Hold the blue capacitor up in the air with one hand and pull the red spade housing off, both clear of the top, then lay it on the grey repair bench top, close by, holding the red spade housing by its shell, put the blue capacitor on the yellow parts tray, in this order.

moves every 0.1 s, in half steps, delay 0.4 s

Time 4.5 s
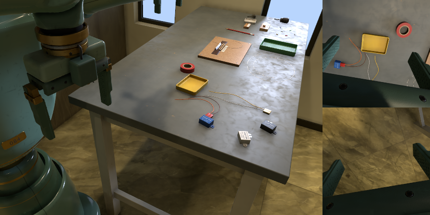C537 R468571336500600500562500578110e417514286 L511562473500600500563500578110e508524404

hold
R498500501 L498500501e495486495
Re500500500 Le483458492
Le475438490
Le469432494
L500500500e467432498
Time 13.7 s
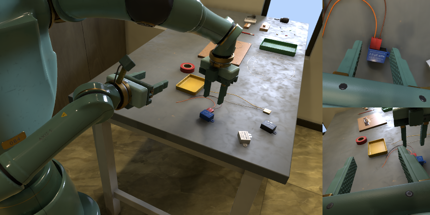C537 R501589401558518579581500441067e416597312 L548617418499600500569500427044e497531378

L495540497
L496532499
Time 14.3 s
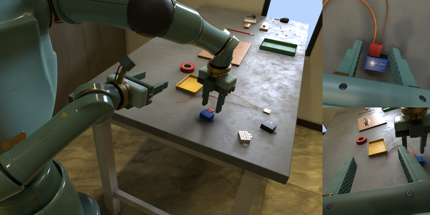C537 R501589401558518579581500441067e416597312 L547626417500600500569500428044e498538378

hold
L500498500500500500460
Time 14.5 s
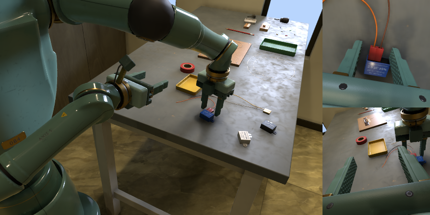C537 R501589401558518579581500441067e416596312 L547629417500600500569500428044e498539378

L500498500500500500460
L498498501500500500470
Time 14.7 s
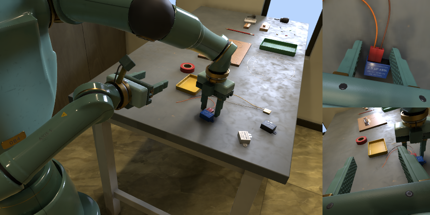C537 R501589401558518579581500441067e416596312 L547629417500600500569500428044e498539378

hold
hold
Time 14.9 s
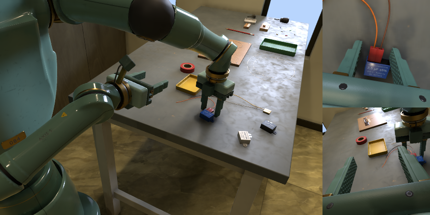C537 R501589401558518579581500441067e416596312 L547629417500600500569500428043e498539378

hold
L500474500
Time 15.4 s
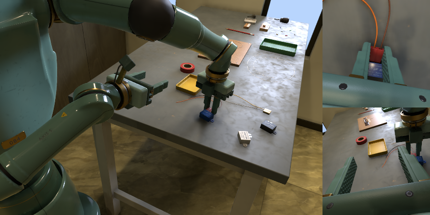C537 R501589401558518579581500441067e416596312 L547629417500600500569500428019e498539378

L449436503495492505500
L433448503494490508500
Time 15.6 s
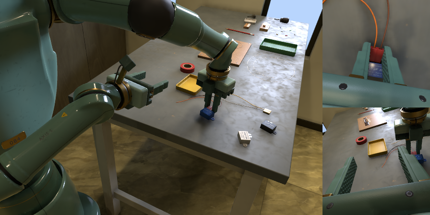C537 R501589401558518579581500441067e416596312 L547626417500600500569500428019e498538378

L423460506490490509500
R501500502e500502500 L419464507490488511500e478446502
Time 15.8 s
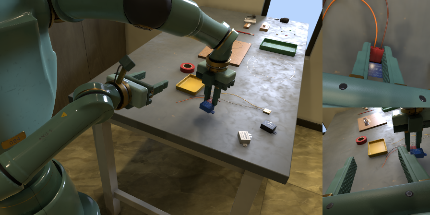C537 R501589401558517579581500441067e416596312 L545618417500600499570500428019e496533377

R504504509 L417466505490488511500
R510508514 L419468505490490509500
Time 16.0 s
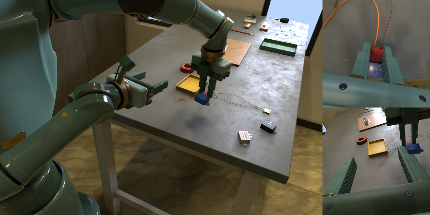C537 R501589401558517579581500441067e416596312 L539612418498600497572499431019e493527376

R512510513 L427472505492490508500
R509508512 L439476504494492508500
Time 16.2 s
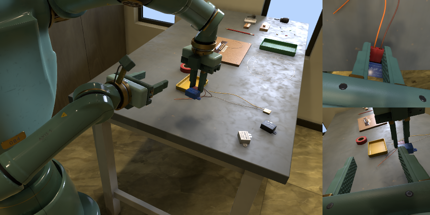C537 R501589401558517579581500441067e416596312 L531608418496600493575499434019e491521375

R506504507 L463486501
hold
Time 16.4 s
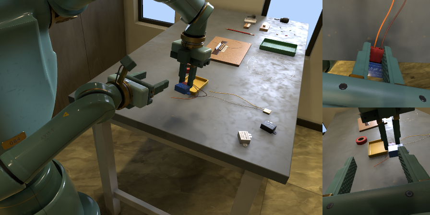C537 R502589402558517579581500441067e416596313 L522604419493599490578499437019e488515375

hold
R498498501
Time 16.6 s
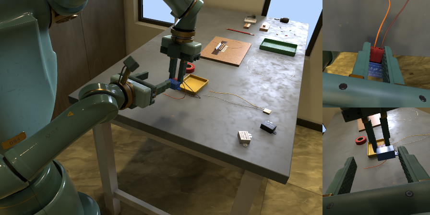C537 R503590404558517579581500441067e417596314 L515601419491599487580499440019e486511375

hold
hold
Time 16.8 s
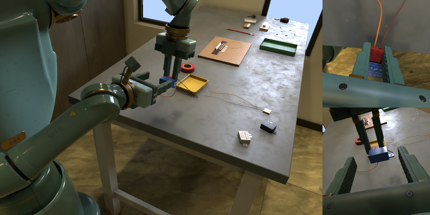C537 R503591404558517579581500441067e418596315 L512600419491599486581499441019e484509375

hold
hold
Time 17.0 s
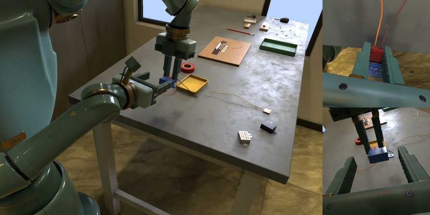C537 R504591404558518579581500441067e418596315 L512600419490599486581500441019e484509375

hold
hold
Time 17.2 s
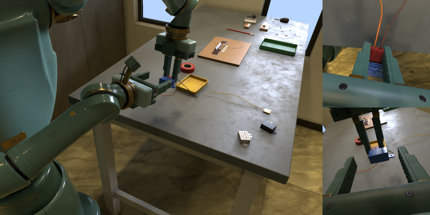C537 R503591404558517579581500441067e418596315 L512600419490599486581500441019e484509375

hold
R510510516
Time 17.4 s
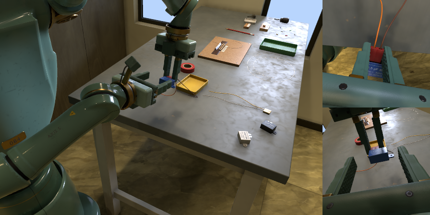C537 R503591404558518579581500441067e417596315 L512600419490599486581500441019e484509375

R523520531499500498500
R526522537
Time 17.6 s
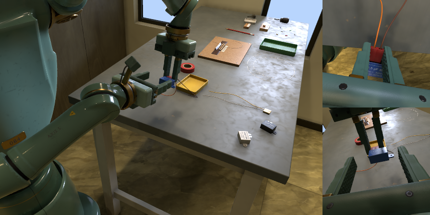C537 R503591404558518579581500441067e417596315 L512600419490599486581500441019e484509375

R523520531
R516514523
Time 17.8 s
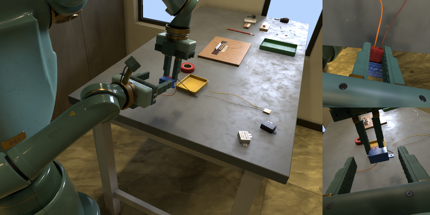C537 R504591405558517579581500441067e417596315 L512600419490599486581500441019e484509375

R510510516498500501500
R506506509
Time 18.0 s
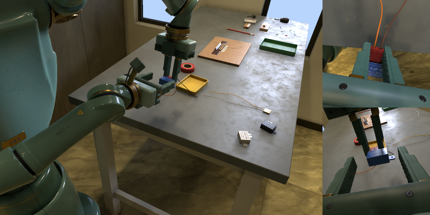C537 R507594410558517579581500441067e420595321 L512600419490599486581500441019e484509375

hold
hold
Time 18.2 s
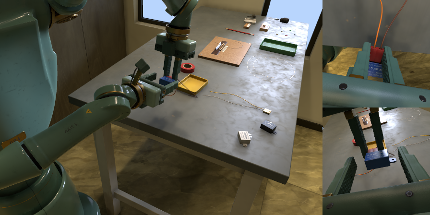C537 R509596412558517579581500441067e421594323 L512600419490599486581500441019e484509375

hold
hold
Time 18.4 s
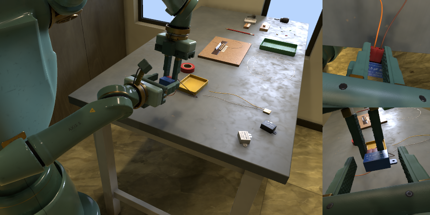C537 R510597413558518579581499441067e422593325 L512600419490599486581500441019e484509375

R498498501500500500460
R498498501500500500460
R498500501500500500460
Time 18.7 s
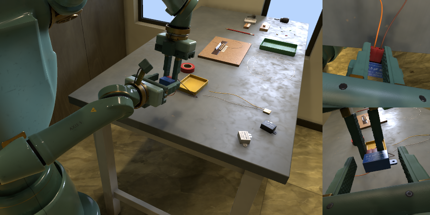C537 R510597413558518579581499441067e422593325 L512600419490599486581500441019e484509375

R500500500500500500463
hold
hold
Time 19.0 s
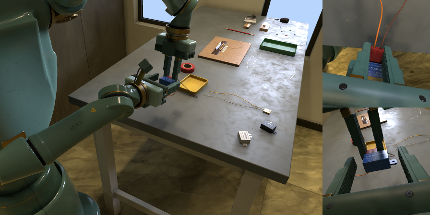C537 R510597413558518579581499441062e422593325 L512600419490599486581500441019e484509375

R496484501 L496484501
R494468502 L494466502
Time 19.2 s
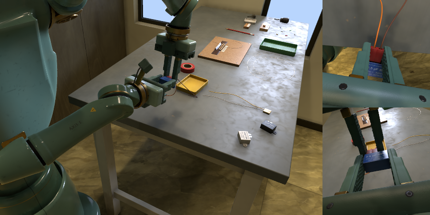C537 R510597413558518579581499441037e422593325 L512600419490599486581500441019e484509375

R492450502 L492448502
R490440503 L490440501
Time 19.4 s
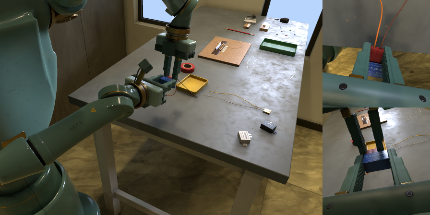C537 R510597413558518579581499441037e422593325 L512600419490599486581500441019e484509375

R490448503 L490446501
R492462502 L492460502
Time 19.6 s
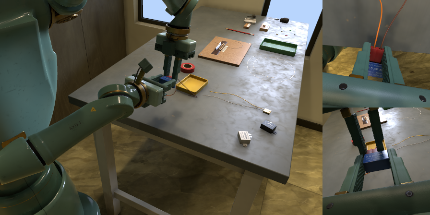C537 R510596414558518579581499441037e422593325 L512599419490599486581500441019e484508375

R496480501 L502480508e497484511
L510494514502500499500e507494511
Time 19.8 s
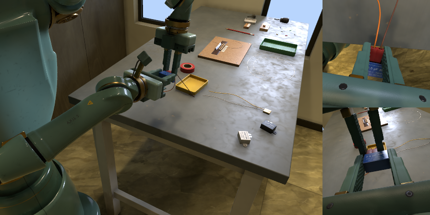C537 R509590414558518579581499441037e423592324 L511594420490599486580500441019e481505375

L510500514e505498505
hold
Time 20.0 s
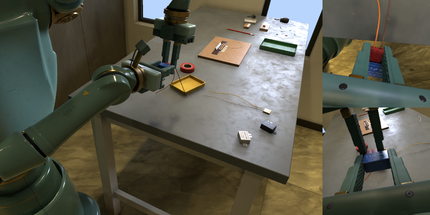C537 R508584414558518579581499441037e424590324 L510588420490599486581500441019e478501375

hold
hold
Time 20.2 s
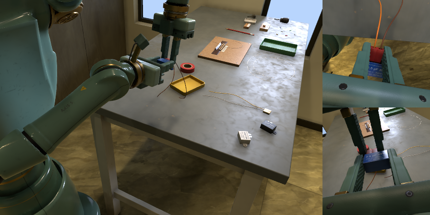C537 R508582414558518579581499441037e424589324 L510585420490598486581500441019e477499377

hold
hold
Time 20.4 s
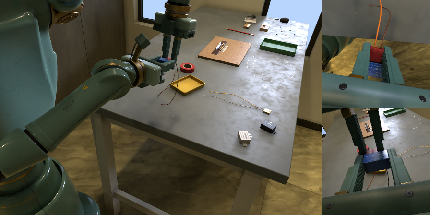C537 R509582415558518579581499441037e424589325 L510585421490598486580500441019e478499377

hold
hold
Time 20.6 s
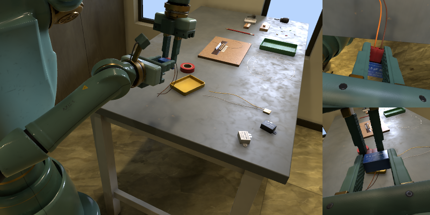C537 R509582415558518579581499441037e424589325 L510585421490598486581500441019e478499377

hold
hold
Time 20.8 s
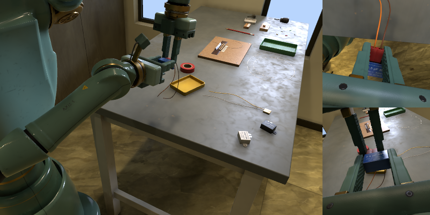C537 R509582415558518579581499441037e424589325 L510585421490598486581500441019e478499377

hold
hold
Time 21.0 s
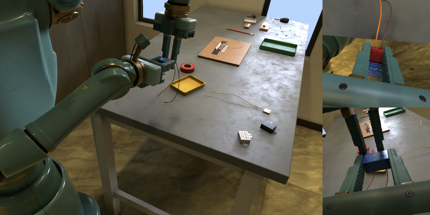C537 R509582415558518579581499441037e424589325 L510585421490598486581500441019e478499377

hold
hold
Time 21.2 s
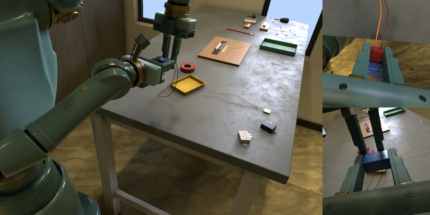C537 R509582415558518579581499441037e424589325 L510585421490598486581500441019e478499377

hold
hold
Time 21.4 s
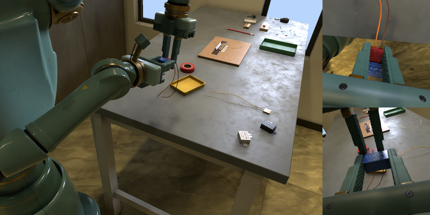C537 R509582415558518579581499441037e424589325 L510585421490598486581500441019e478499377

hold
hold
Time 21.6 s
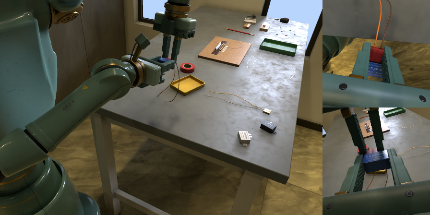C537 R509582415558518579581499441037e424589325 L510585421490598486581500441019e478499377

hold
hold
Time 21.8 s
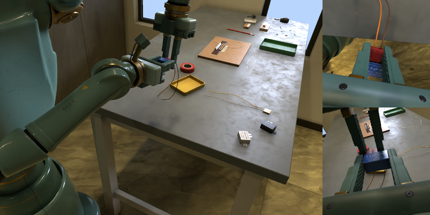C537 R509582415558518579581499441037e424589325 L510585421490598486581500441019e478499377

hold
hold
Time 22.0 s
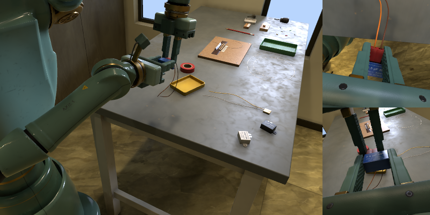C537 R509582415558518579581499441037e424589325 L510585421490598486581500441019e478499377

hold
hold
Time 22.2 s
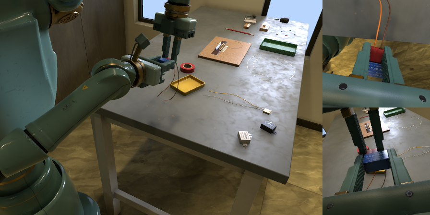C537 R509582415558518579581499441037e424589325 L510585421490598486581500441019e478499377

hold
hold
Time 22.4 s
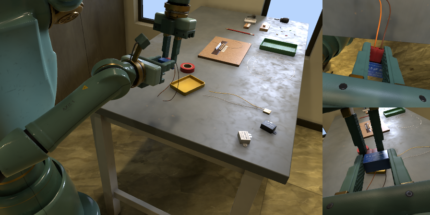C537 R509582415558518579581499441037e424589325 L510585421490598486581500441019e478499377

hold
hold
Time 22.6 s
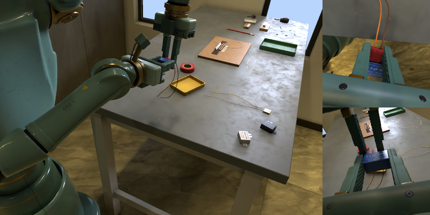C537 R509582415558518579581499441037e424589325 L510585421490598486581500441019e478499377

L509500510503512495500
L511500512502518493500
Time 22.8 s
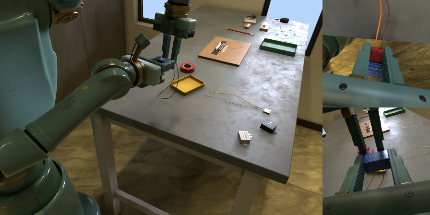C537 R509582415558518579581499441037e424589325 L510585421490598486581500441019e478499377

L510500514505492497500
L508500514506470500500
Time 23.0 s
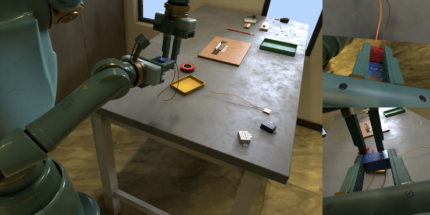C537 R509582415558518579581499441037e424589325 L510585421490598486581500441019e478499377

L509500510503494497500
L511500510502524493500
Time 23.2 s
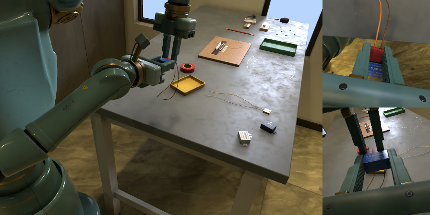C537 R509582415559518579580499440037e424590325 L510585421490599486579500438019e478499377

L507498511503506497500
L505498513506476500500
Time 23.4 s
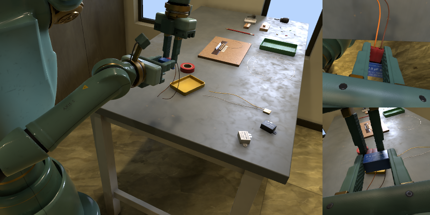C537 R509582415559518579580499440037e424589325 L511585421490599486579499439019e478499377

L509500510505494497500
L513500509502526493500
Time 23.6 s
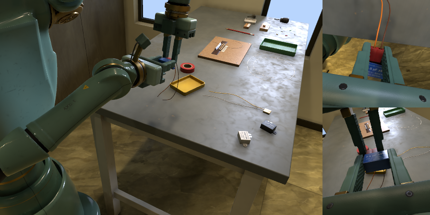C537 R509582415559518579580499440037e424589325 L511585421490599486582500443019e478500377

L509500512503506495500
L508500514506476498500e505508497
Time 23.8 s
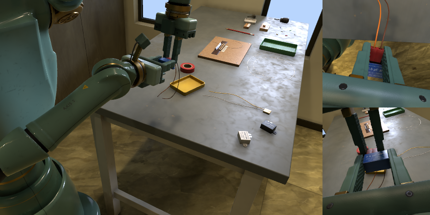C537 R509582416559518579580499441037e424589325 L511585422490599486581500442019e478500377

L510500514505496497500
R491496488 L513500511502524493500
